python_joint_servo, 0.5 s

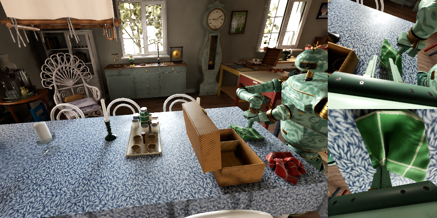R joints 88 12 -81 113 119 -125 32, 409 7 42, 1 0 -100, 94 34 1, 2. L joints 114 80 -92 134 122 -52 -4, 461 181 192, 31 -70 -64, -92 -39 -1, 28. Torso joints 180. Base. Camera 857 1073 683, 16 -88 -44, -99 -17 -3
right.servo_j([1.538, 0.211, -1.422, 1.966, 2.074, -2.190, 0.560])
right.gripper.move(0.002)
left.servo_j([1.995, 1.388, -1.607, 2.333, 2.131, -0.904, -0.077])
left.gripper.move(0.028)
torso.move(0.180)
base.move(0.000, 0.000, 0.000)

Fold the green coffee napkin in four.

right.servo_j([1.739, 0.232, -1.365, 1.980, 2.284, -2.222, 0.618])
right.gripper.move(0.000)
left.servo_j([1.994, 1.388, -1.607, 2.333, 2.129, -0.903, -0.077])
